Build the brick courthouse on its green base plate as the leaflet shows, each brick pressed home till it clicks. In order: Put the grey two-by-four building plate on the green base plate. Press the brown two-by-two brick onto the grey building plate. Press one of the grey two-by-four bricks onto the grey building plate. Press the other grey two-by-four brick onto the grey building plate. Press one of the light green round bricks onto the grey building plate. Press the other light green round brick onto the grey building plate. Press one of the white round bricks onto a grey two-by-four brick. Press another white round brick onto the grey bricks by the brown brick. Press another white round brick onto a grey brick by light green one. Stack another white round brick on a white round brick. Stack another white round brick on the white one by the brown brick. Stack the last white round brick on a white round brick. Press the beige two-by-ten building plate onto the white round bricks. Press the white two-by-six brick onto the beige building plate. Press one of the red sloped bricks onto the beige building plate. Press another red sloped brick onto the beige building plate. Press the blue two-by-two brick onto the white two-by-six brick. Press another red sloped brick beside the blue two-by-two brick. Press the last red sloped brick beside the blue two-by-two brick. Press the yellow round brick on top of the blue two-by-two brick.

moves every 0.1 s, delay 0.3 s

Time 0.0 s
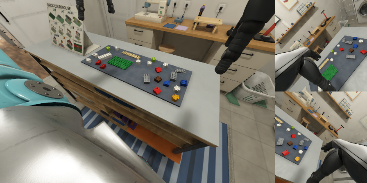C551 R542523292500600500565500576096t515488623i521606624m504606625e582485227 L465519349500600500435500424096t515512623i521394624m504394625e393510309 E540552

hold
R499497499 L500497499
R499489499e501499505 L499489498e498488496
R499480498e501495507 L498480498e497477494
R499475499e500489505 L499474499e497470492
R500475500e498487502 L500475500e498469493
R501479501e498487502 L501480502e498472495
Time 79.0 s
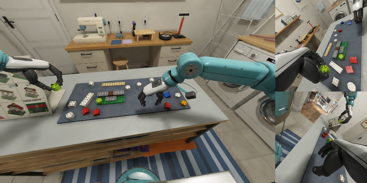C547 R513589314500600500400500506042t515518624i524575625m507575625e606542294 L409565319504600501452502412023t515474624i524437625m506435625e366519233 E493547

L494505477i497517494
Re500501500 L500506478499500501500e499544492
L507508480499502501500e502550501
L517508482500506501500e506553511
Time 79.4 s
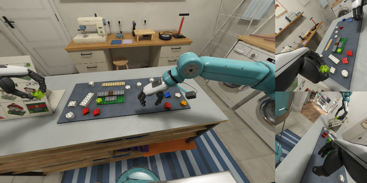C547 R513589314500600500400500506042t515518624i524575625m507575625e606542294 L401565308503600501458502409023t515474624i524437625m506435625e363532221 E493547

L531510482500512501500e504530507
L538507484499515501500e500501505
L533504489499514501500e499493508
L524500494500510500500e501501512
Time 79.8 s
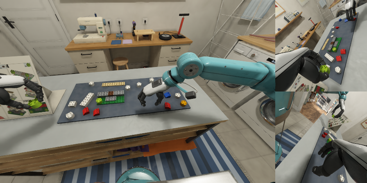C547 R513589314500600500400500506042t515518624i524575625m507575625e606542294 L404568300502600501455501411023t515474624i525437625m506435625e364552221 E493547

L519499497500509500500e502508515
L518499497500508500500e503510517
Re500497500 L518499497500508500500e504511518
L517498497500508499500e505511518
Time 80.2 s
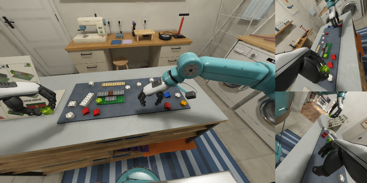C547 R513589314500600500400500506042t515518624i524575625m507575625e606542295 L416570295500600500440500420023t515474624i525437625m506435625e364554224 E493547

L516497498500508500500e505509518
L515498498500508500500e505508518
L513498498500507500500e505506516
L511498498500505500500e504505513
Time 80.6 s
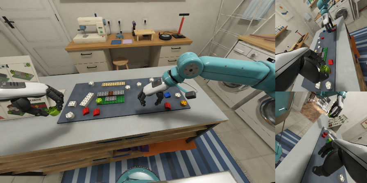C547 R513589314500600500400500506042t515518624i524575625m507575625e606541294 L424569294500600500431500427023t515474624i525437625m506435625e366558231 E493547

L508498498500504500500
hold
L502500500
hold
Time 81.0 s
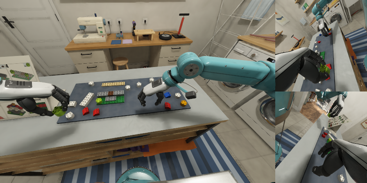C547 R513589314500600500400500506042t515518624i524575625m507575625e606541294 L430568293500600500424500436023t515474624i525437625m506435625e368560238 E493547

L500500500
hold
hold
L506503506
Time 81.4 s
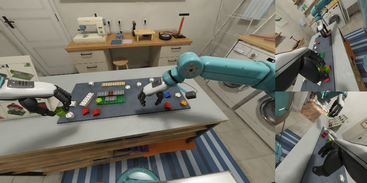C547 R513589314500600500400500506042t515518624i524575625m507575625e606541294 L431568292500600500422500437023t515474624i525437625m506435625e368561239 E493547

L513507513
L521512520
L526517525
L530522530500499500500
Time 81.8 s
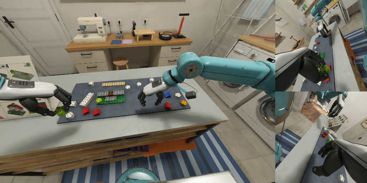C547 R513588314500600500400500506042t515518624i524575625m507575625e606542295 L432568293500600500422500437023t515474624i525437625m506435625e369561241 E493547

L533525533
L534527534500499500500
L535527534
L534527534501499499500t504475492i496518493m500508497
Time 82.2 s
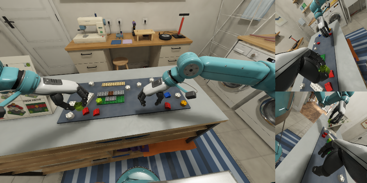C547 R513589314500600500400500506042t515518624i524575625m507575625e606541295 L442575303500600499423500437023t515474624i525437625m506435625e376568254 E493547

L534528534501498499500
L533528533
L532526532
L527522527
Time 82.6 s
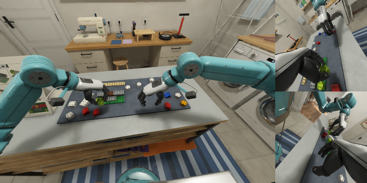C547 R513589314500600500400500506042t515518624i524575625m507575625e606541294 L455585316500600499423499436023t515474624i525437625m506435625e389575266 E493547

L521518521501499500500
L514514514
L508511509
L504507504
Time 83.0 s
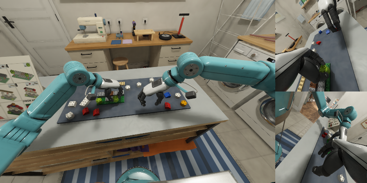C547 R513589314500600500400500506042t515518624i524575625m507575625e606541294 L469596329500600499424499435024t516474624i523436625m506435625e402579274 E493547

hold
hold
hold
L501501502499503499500
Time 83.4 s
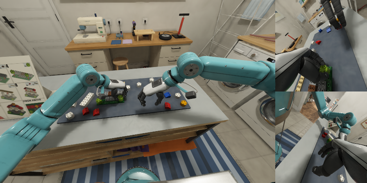C547 R513589314500600500400500506042t515518624i524575625m507575625e606541294 L474602334500600499425500434024t516474624i523436625m506435625e406581276 E493547

L501501503498506498500
L501502502499505498500
L501503501
L500503499t503476492i498518493
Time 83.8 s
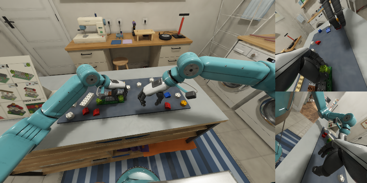C547 R513589314500600500400500506042t515518624i524575625m507575625e606541294 L475602335501600498423500436024t516474624i523436625m506435625e406581276 E493547

L499502499
L499502499
L501501499
L501501500
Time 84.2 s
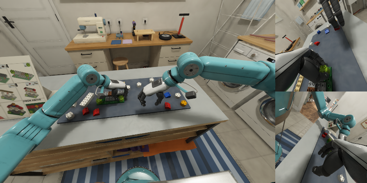C547 R513589314500600500400500506042t515518624i524575625m507575625e606541294 L475603335502600498421501439023t516474624i524437625m506435625e406581276 E493547

hold
L500502501
L500504500
L500508499
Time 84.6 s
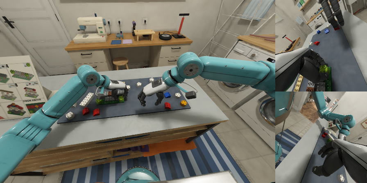C547 R513589314500600500400500506042t515518624i524575625m507575625e606541294 L475603335502600498421501439023t516475624i525437625m506435625e406581275 E493547

L499513499
hold
L499510499
hold
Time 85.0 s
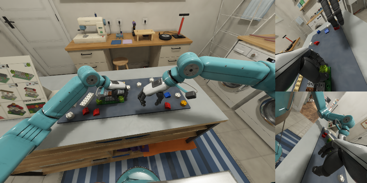C547 R513589314500600500400500506042t515518624i524575625m507575625e606542295 L475604335503600498421501439023t516475624i524437625m506436624e406582275 E493547

hold
L500510498502500503500
L500510498503500505500
L499510500497500500500t502473492i497512497m500509497
L498509501490500494500
L498506501494500495500
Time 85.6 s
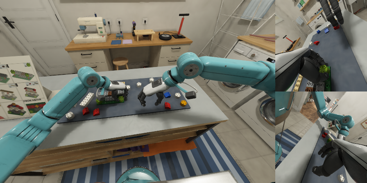C547 R513589314500600500400500506042t515518624i524575625m507575625e606542295 L475605335502600500421501439023t516475624i524438624m506436624e406582275 E493547

L500502500502500501500t501480495i499510497m500507498
L500501500504500503500t500493499i500504499m500502499
Lt500501500i500500499m500500499
L500501500t500501500i500499500m500499500
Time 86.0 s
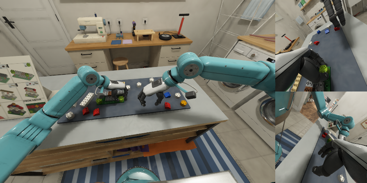C547 R513589314500600500400500506042t515518624i524575625m507575625e606542295 L475605335505600495421501439023t516475624i524437625m506436624e406582275 E493547

L500499500t500501500i499498500m500498500
L501491501t500502500i500498500m500498500
L503482504501499500500i500498500m500498500
L511478515501497500500t500507500i500490500m500492501
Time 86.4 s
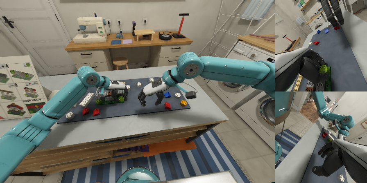C547 R513588314500600500400500506042t515518624i524575625m507575625e606541295 L475604335503600498421501439027t515477624i524436625m506435624e406582275 E493547

L521481526500495500500t500506500i500489500m500491501
L529488536500494501500t500504500
L533495541500493501500m500496500
L535500544501492501500
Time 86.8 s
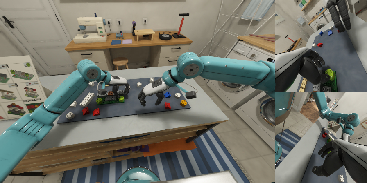C547 R513588314500600500400500506042t515518624i524575625m507575625e606541295 L477598338503600499422502437033t515480624i524432625m506431625e408579278 E493547

L534504543501492501500
L529506536501493501500
L523507527501494501500e532481509
L515508519502496501500e521485505
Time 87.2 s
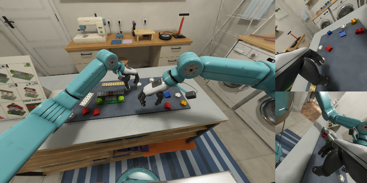C547 R513588314500600500400500506042t515518624i524575625m507575625e606541294 L491595356502600498429500429046t515484624i524423625m506423625e425571289 E493547

L509508513e513490503
L504506507501499500500
L501503502
hold
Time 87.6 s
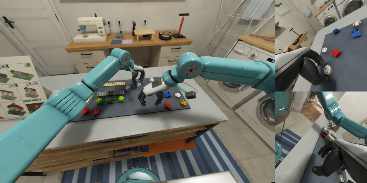C547 R513589314500600500400500506042t515518624i524575625m507575625e606542295 L500599367500600499435499424046t515484624i524423625m506423625e440563293 E493547

hold
hold
L501506500501496500500
L502512499501493500500t500496500i500503500m500503500e497505498
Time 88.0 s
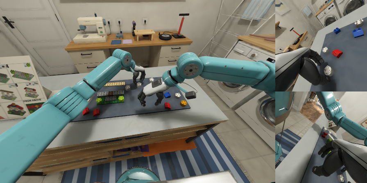C547 R513589314500600500400500506042t515518624i524575625m507575625e606542294 L501600368500600499435500424046t515484624i524423625m506423625e441562294 E493547

L502517499i500501500m500501500e496503499
L501516500t500489499i499504500m500504499e496500500
L500512500t500496500i500504500m500504500e497499501
L499505500t500496500i500505500m500505500e497498501
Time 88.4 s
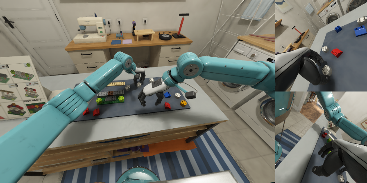C547 R513589314500600500400500506042t515518624i524575625m507575625e606542295 L501603368500600500440500420043t515482624i524424625m506424625e441564293 E493547

Lt500498500i500505500
Lt500497500i500505500m500504500
Lt500497500i500505500m500505500
Lt499500500i500502500
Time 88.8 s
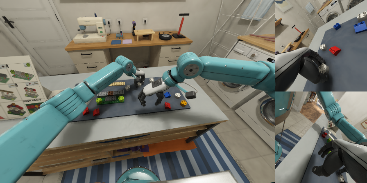C547 R513589314500600500400500506042t515518624i524575625m507575625e606542294 L501607367500600500440500420032t515476624i524429625m506429625e440563293 E493547

Lt500502500i500499500m500505500
L499496499500501500500t501491498i499504499m500503499
L496488497500503500500t502480495i499509498m500506497
L490483493500507500500t502479495i499510498m500506497
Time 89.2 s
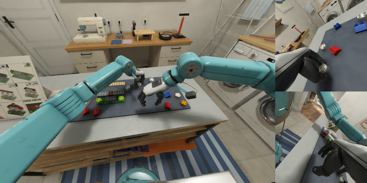C547 R513589314500600500400500506042t515518624i524575625m507575625e606541294 L501607367500600500440500420028t515476624i524432626m506433625e439563293 E493547

L483483488500513500500t501483495i499509498
L477487484500518500500t501482495i498511497m499509497
L475490483500520500500t501479493i498512496m499510496
L475493483499520500500t502477493i498513496m499511496
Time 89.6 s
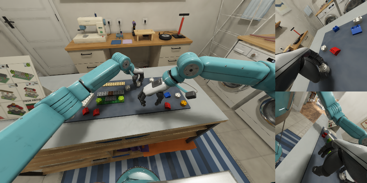C547 R513589314500600500400500506042t515518624i524575625m507575625e606542294 L499603366500600501436501423024t516473624i524433625m507433625e436562294 E493547

L476494482499519500500t502476492i498514496m500512496
L476495482499519500500
L476496482499520500500m500511496
L476498483499520500500
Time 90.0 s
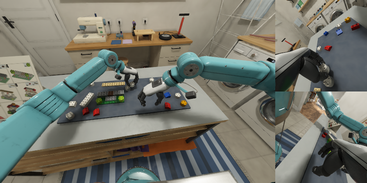C547 R513589314500600500400500506042t515518624i524575625m507575625e606542294 L488598358500600501416501446024t515473624i524433625m506434625e424563292 E493547

L476499483500519500500
L480502486500516500500
L485505490499512501500
L492506494499507501500
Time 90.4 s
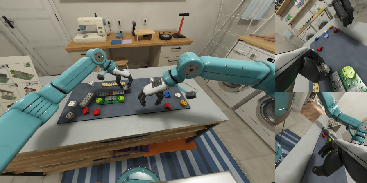C547 R513589314500600500400500506042t515518624i524575625m507575625e606542294 L478596351500600501404501471024t515473624i524434625m506434625e416564289 E493547

hold
L499501499
hold
hold
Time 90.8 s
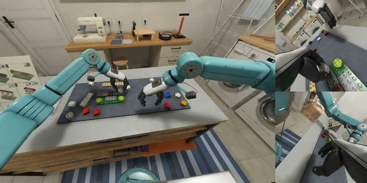C547 R513589314500600500400500506042t515518624i524575625m507575625e606542294 L473598347500600501401500486024t515473624i524434625m506434625e412565288 E493547

L501503501499501500500
L501506502
L500505501
L499503500
L499501499
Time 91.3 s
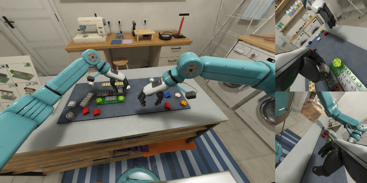C547 R513589314500600500400500506042t515518624i524575625m507575625e606542295 L473598347500600500401500486024t515473624i524434625m506434625e413565288 E493547

L500501499
L501502500
L501502501
L500502500t503475492
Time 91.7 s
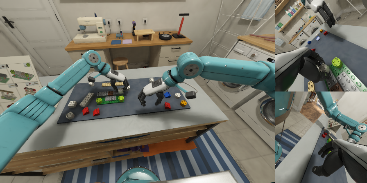C547 R513589314500600500400500506042t515518624i524575625m507575625e606541295 L473600347500600500401500487024t515473624i524434625m506434625e413565288 E493547

L500504500
L499509500
L499513500
L499512500
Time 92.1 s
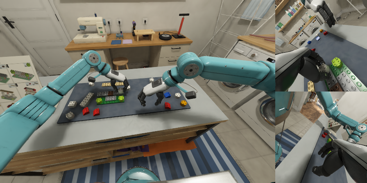C547 R513589314500600500400500506042t515518624i524575625m507575625e606542295 L473600347500600500401500487024t515473624i524434625m506434625e413565288 E493547

hold
hold
R512502509500506500500t500498500i500502500m500503500 L499511499503500501500e493504496
R525503516500513500500 L499511498505500501500e491505494
R532505520500516500500 L499511500497500500500
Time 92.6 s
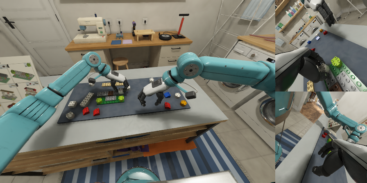C547 R513589314500600500400500506042t515518624i524575625m507575625e606542295 L473601348500600500401500487023t515473624i524434625m506434625e413566288 E493547

R532506520500517500500 L499510503488500499500
R533507521500518500500 L500507502493500500500
R533506522500518500500 L500503499502500501500t502481494i498509497m500508497
R533505521500517500500 L500502499505500500500t500493498i499503499m500503499
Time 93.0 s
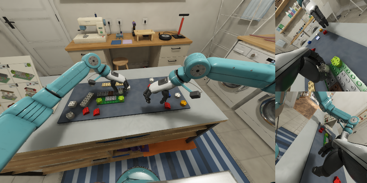C547 R522590319500600500402500520045t515517624i524577625m507578625e612542290 L473601348500600503401501487023t515473624i524434625m506434625e412566288 E493547

R533506521500517500500 L500501500t500501500i500499500m500499500
R533507520500518500500 Lt500501500i500499500m500499500
R533507520500518500500 L500499500t500501500i500498500m500498500
R533508520500517500500 L499491500t500502500i500498500m500498500
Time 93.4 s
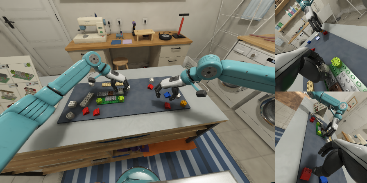C547 R535592328500600500411500545046t515516624i524577625m507578625e619542281 L473601348500600500401500487024t515473624i524433625m506434625e413565288 E493547

R532508520500517500500 L498482499t500505500i500495500m500494500
R528508517500515499500 L491474497500499500500t500507500i500493500m500493500
R523507514500512499500 L482470494t500505500i500495500
R516508510500508500500 L470469491500498500500
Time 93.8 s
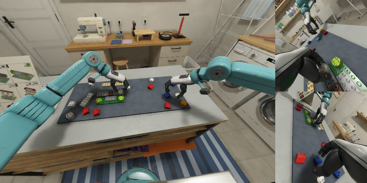C547 R549595336500600500425500566046t515516624i524577625m507578625e623543274 L472600347501600500401501487029t515475624i524431625m506431625e412565288 E493547

R511508506500506500500 L461472487500498500500
R505505503 L456476485499498500500
L454480484499498500500e467491481
Re500496501 L452483484499497500500
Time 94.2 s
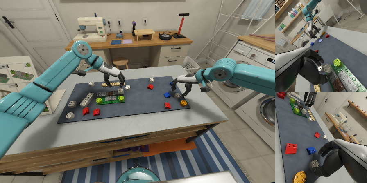C547 R559599342500600499438500578046t515516624i524577625m507578625e625544272 L465588345500600501401501485041t515481624i524425625m506425625e406561286 E493547

L451484483500497501500
L452486483500497501500
L452487484499498500500
L451488484499498500500
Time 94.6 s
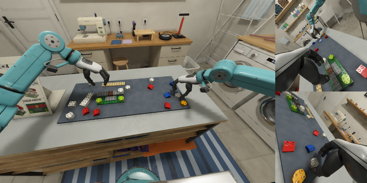C547 R561600343500600499440500580046t515516624i524577625m507578625e625543272 L446579339501600500402501481042t515482624i524425625m506425625e392557279 E493547

L450489484499497500500
L451490483500497500500
L451490483500497500500e481489475
L451491483499497501500
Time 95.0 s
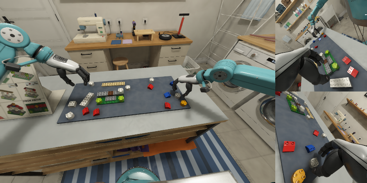C547 R561599343500600499440500580046t515516624i524577625m507578625e625542272 L428573332500600500402500478042t515482624i524425625m506425625e382555269 E493547

L452493484499497501500
L460499486
L470503490500499500500
L484503494
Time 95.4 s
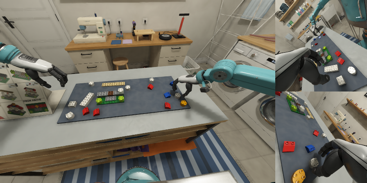C547 R561600343500600500440500580046t515516624i524577625m507578625e625543272 L405569325500600500404500473042t515482624i524425625m506425625e374551258 E493547

L494502498
hold
hold
hold
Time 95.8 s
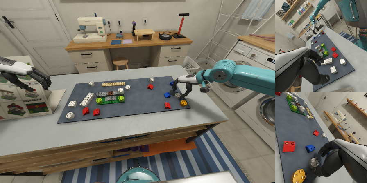C547 R561600343500600499440500580046t515516624i524577625m507578625e625543272 L392569320500600500404501472042t515482624i524425625m506425625e371550253 E493547

hold
R500506500501501500500
R499512500t500503500i500498500m500498500
R499517499501501500500t500505500i500496500m500496500
R500517500t500505500
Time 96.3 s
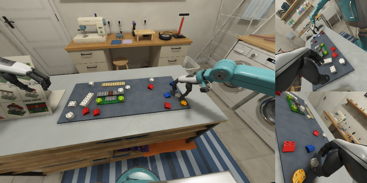C547 R561600343500600499440500580046t515516624i524577625m507578625e625543272 L392569320500600500404500472042t515482624i524425625m506425625e371550253 E493547

R500512500t500504500i500496500m500496500
R500506500t500504500i500496500m500496500
Rm500496500
Rt500504500i500496500m500496500
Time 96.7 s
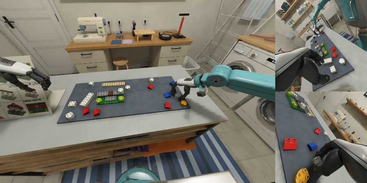C547 R560606343500600501441499581039t515520624i524574625m507575625e624544272 L392569320500600500404500472042t515482624i524425625m506425625e371550253 E493547

Rt500504500m500496500
Rt500504500i500497500m500496500
Rt500499500i500496500m500496500
R500495500t500504499i500499500m500499500
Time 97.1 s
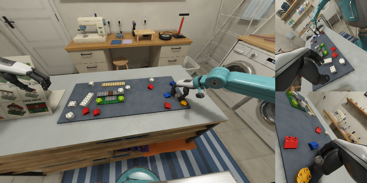C547 R560607343500600501441499581030t515524624i524570625m506570625e624545272 L392569320500600500404500472042t515482624i524425625m506425625e371550253 E493547

R499487500t501515496i499495499m500495498
R492478500t502525492i499492497m499492496
R481473500t502525492i498489497m499489496
R467474501t502524492i498488497m499488496
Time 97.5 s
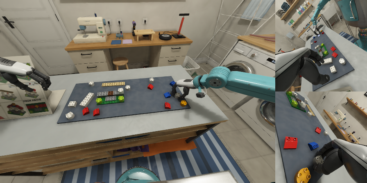C547 R560606343500600501441499581027t515525624i524567625m507567625e624545272 L392569320500600500404500472042t515482624i524425625m506425625e371550253 E493547

R456479501
R448485501500499500500
R446488501e470496536
R445491501
